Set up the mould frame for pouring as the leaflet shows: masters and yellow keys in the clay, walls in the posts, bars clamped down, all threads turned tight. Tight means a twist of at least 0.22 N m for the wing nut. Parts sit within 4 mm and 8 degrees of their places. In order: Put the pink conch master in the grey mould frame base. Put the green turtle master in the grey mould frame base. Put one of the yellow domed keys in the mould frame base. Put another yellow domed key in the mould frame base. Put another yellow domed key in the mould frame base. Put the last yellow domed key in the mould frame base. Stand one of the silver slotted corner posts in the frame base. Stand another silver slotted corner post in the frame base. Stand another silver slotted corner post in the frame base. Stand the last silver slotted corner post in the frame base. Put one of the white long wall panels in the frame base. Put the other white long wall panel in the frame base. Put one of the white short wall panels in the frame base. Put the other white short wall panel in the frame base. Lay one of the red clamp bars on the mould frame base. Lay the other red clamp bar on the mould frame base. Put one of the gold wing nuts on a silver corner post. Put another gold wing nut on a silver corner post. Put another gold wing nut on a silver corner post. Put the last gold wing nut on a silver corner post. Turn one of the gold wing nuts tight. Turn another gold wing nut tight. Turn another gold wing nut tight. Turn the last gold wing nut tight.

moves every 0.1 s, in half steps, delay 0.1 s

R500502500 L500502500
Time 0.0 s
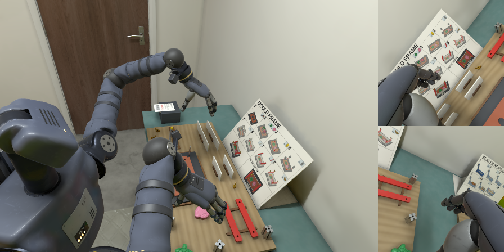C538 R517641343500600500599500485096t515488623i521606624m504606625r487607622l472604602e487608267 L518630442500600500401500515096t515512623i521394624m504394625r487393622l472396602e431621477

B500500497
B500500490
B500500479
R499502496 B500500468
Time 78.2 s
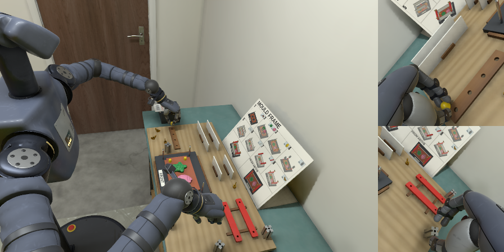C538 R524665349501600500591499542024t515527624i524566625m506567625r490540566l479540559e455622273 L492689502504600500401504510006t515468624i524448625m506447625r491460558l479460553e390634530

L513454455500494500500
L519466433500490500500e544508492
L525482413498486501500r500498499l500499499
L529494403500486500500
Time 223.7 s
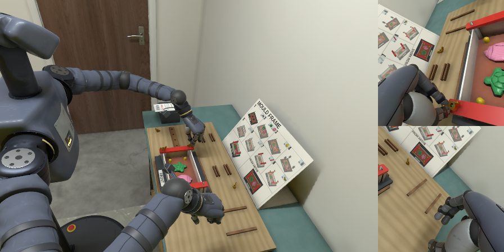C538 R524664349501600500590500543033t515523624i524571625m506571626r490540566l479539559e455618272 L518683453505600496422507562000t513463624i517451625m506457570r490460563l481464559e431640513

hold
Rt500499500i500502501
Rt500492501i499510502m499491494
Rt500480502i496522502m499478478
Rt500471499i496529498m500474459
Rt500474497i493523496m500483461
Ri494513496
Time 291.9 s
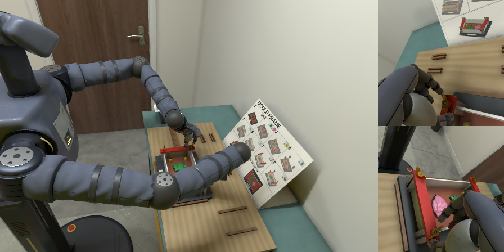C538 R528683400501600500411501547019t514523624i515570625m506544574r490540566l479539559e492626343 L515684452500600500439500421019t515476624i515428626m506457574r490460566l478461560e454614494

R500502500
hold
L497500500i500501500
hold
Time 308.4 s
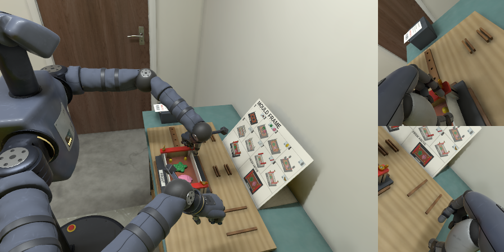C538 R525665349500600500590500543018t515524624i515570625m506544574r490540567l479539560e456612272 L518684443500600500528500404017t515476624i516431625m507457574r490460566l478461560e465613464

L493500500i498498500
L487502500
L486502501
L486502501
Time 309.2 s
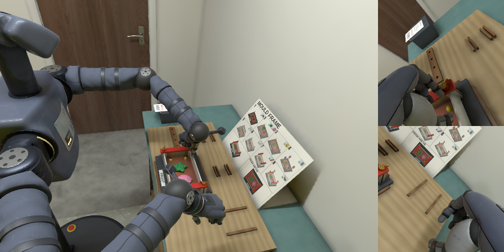C538 R524665349500600500590500543018t515524624i515570625m506544574r490540567l479539560e456612272 L516684443500600500528500404017t515476624i515432625m507457574r490460566l478461560e465612466

hold
L496502505
L492502509i499496500
L491502512
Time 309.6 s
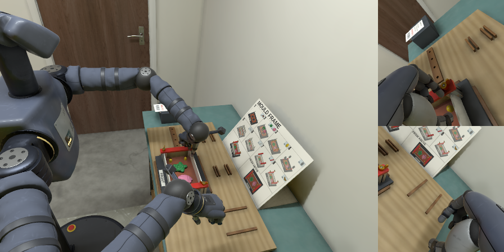C538 R524665349500600500590500543018t515524624i515570625m506544574r490540567l479539560e456612272 L515683443500600500528500404017t515476624i515431626m507457574r490460566l478461560e464612467

L491504512i499495500
L494504509
Li499494501
Li499494501
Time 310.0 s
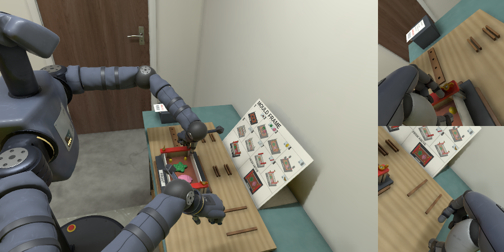C538 R524665349500600500590500543018t515524624i515570625m506544574r490540567l479539560e456612272 L514683444500600500528500404017t515476624i515432625m507457574r490460566l478461560e464612469

Li499493501
Li500494501
hold
hold
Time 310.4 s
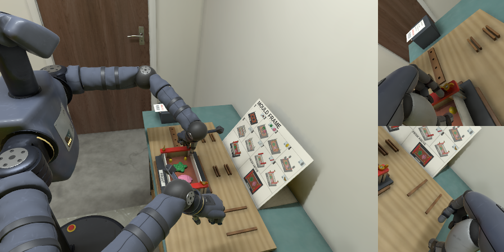C538 R524665349500600500590500543018t515524624i515570625m506544574r490540567l479539560e456612272 L514683444500600500528500404018t515476624i515431626m507457574r490460566l478461560e464612469

L497504510i499494500
L498504514
L498504517
L499504518
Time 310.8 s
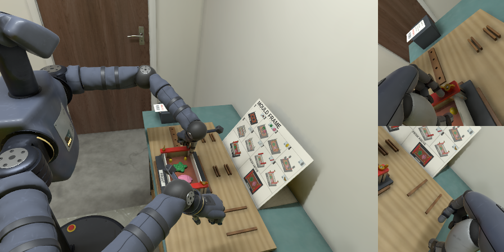C538 R524665349500600500590500543018t515524624i515570625m506544574r490540567l479539560e456612272 L514683445500600500528500404017t515476624i515432625m507457574r490460566l478461560e464612470

hold
L501504512i499492501
Li499491501
hold
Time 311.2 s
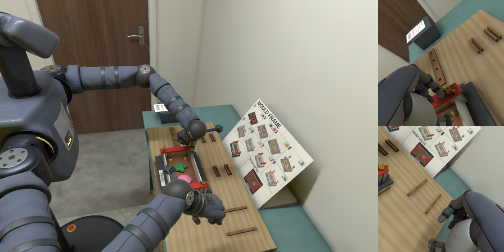C538 R524665349500600500590500543018t515524624i515570625m506544574r490540567l479539560e456612272 L513683446500600500528500404017t515476624i515432625m507457574r490460566l478461560e464612471

L500502510
L500488510i499491501
L502468509500502500500i499490501
L503446510500514500500i500492501
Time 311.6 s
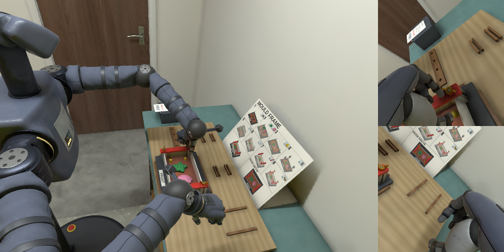C538 R524665349500600500590500543018t515524624i515570625m506544574r490540567l479539560e456612272 L513681446500600500528500404019t515476624i514428625m507457574r490460566l478461560e463610472

L503430508500530500500i500499500
L502444506500544500500i501506500
L502470506500556500500i500507499e482456536
L502490509500562500500i500506499e480464540
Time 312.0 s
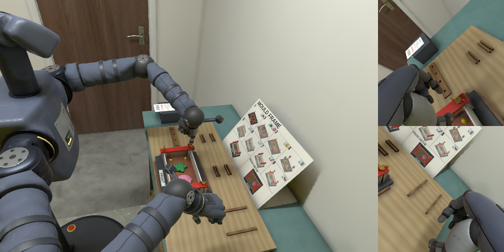C538 R524665349500600500590500543018t515524624i515570625m506544574r490540567l479539560e456612272 L514669448500600500503500400020t515476624i515426626m507457574r490460566l478461560e460600478

L503498510500562500500e477472545
L503500510500562500500e475480547
L502500509500562500500e472482549
L502498506499562498500e470486550
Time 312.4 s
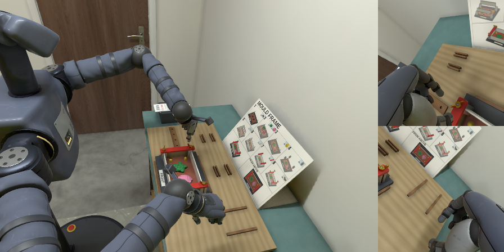C538 R524665349500600500590500543018t515524624i515570625m506544574r490540567l479539560e456612272 L514668450500600501456500410018t515476624i515430625m507457574r490460566l478461560e455596488

L503500508499562498500
L502504509500562500500
L502508509500560500500e467494545
L503526508500552500500e472504539
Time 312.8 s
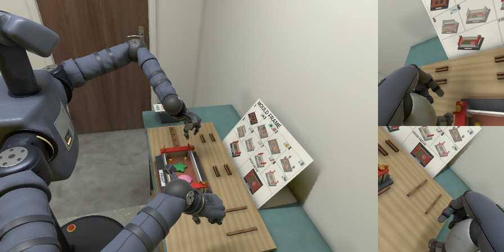C538 R524665349500600500590500543018t515524624i515570625m506544574r490540567l479539560e456612272 L515668451500600501420500439018t515476624i515430625m507457574r490460566l478461560e449595499

L502548506498544501500e482518529
L500556503498528501500
L501546502499512498500
L498530501
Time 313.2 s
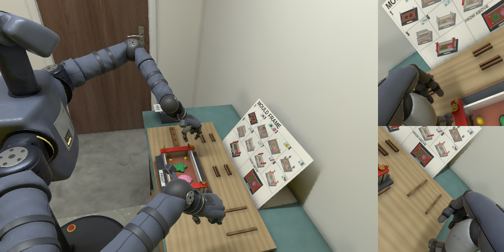C538 R524665349500600500590500543018t515524624i515570625m506544574r490540567l479539560e456612272 L515677452500600500407500464018t515476624i515430625m507457574r490460566l478461560e447600503

hold
L500502500
hold
L500502500i500502500
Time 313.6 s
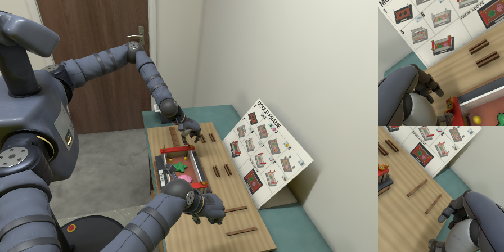C538 R524665349500600500590500543018t515524624i515570625m506544574r490540567l479539560e456612272 L515679452500600500407500464018t515476624i515430625m507457574r490460566l478461560e447601503

L500506500500502500500t500491500i501510500
L500510500500504500500t501500500i500501500
L501512502500506500500t500500501i500501500
L503512500500508500500t500497500i500504500
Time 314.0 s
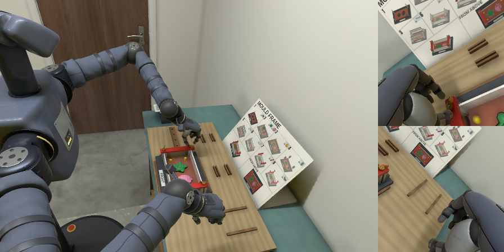C538 R524665349500600500590500543018t515524624i515570625m506544574r490540567l479539560e456612272 L516681452500600500406500466014t515474624i515434625m507457574r490460566l478461560e447602503

L502512499500508500500t500496500i500504500
L500512500500508500500t500494500i500505500
L500512500500508500500t500499500i500501500
L500512500500508500500t500499500i500501500m500500499r500500499l501500499
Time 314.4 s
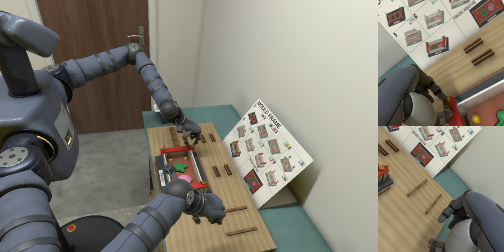C538 R524665349500600500590500543018t515524624i515570625m506544574r490540567l479539560e456612272 L516683452500600500404500472006t515469625i515438625m507457574r490460566l478461560e446603504

L500510500500518500500t500499500i500501500m499500500r500499500l501500500
L500506500500532500500m500500499r500500499l500500499
L500502500500548500500i500501500e478486521
L500500503500560500500t500498500m500500501r500500501l500500501
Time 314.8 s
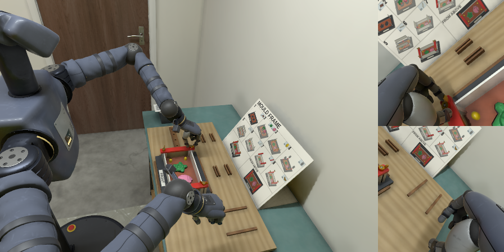C538 R524665349500600500590500543018t515524624i515570625m506544574r490540567l479539560e456612272 L516684452500600501400500495006t516469625i515439626m506457573r490460565l478461559e444602506

L498502501498566501500m500500501r500500501l500500501
L500502500498568501500e488474507
L500502500500562500500t496497499
L500502500499554498500t495497499i501503499
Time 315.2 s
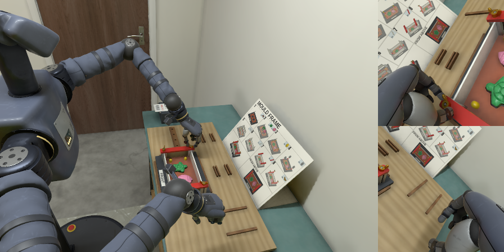C538 R524665349500600500590500543018t515524624i515570625m506544574r490540567l479539560e456612272 L516684452499600501409499542006t519468625i515437626m506457574r490460566l478461560e441598508

L502502499499550498500t494497499i501504499e487538520
L502502499500552500500e485576526
L500502503500556500500t493496498
L500502503500562500500t492495498i501504499
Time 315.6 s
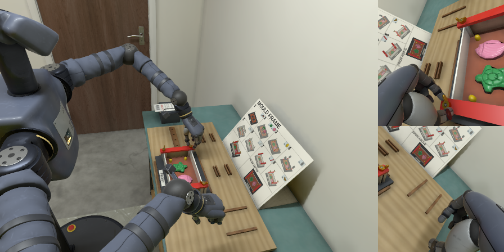C538 R524664349500600500590500543018t515524624i515570625m506544574r490540567l479539560e456611272 L516684452500600500431500572006t519468625i515437626m506457574r490460566l478461560e439610512

L500502500500566500500t491496499i501505499
L500502500500568500500t490496499
L500502500500570500500t489496498i501506498
L500502500500568500500t488496498i501507498
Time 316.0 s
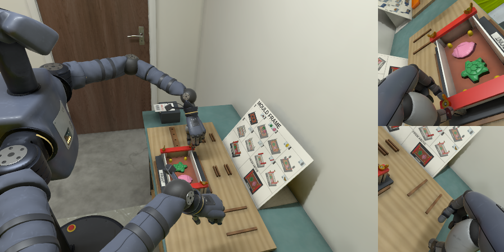C538 R524665349500600500590500543018t515524624i515570625m506544574r490540567l479539560e456611272 L516684452500600500473500596006t520467625i515436626m506457574r490460566l478461560e443620508

L500502500500566500500t487496498i501508498
L499502498500560500500t486496498i501509498e542504453
L499502498501554502500t485496498
L498502501503546500500i502510498
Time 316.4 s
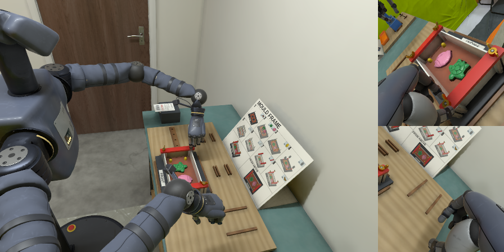C538 R524665349500600500590500543018t515524624i515570625m506544574r490540567l479539560e456612272 L516684452500600499514501599006t520467625i515436626m506457574r490460566l478461560e450622499

L498502501501540502500t484496497i502511497
L497502500501532502500t482496497
L497502500500524500500i502512496
L498502501502516499500t481495497i502512496
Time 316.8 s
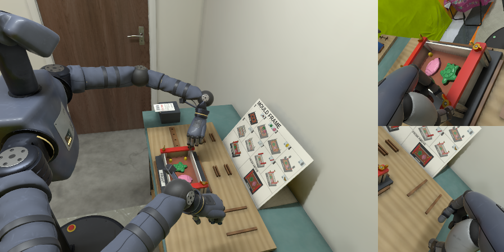C538 R525665349500600500590500543018t515524624i515570625m506544574r490540567l479539560e456612272 L516684452500600499535501594006t520467624i515437626m506457574r490460566l478461560e454623492

Lt480495497i502513496
Lt486497499i501509498
Lt492499499i501505499m500500499r500500499l501500499
Rt500499500i500501500 Lt493499499
R498490501t500490500i500510500 L498502501500488500500t493502499i500502499
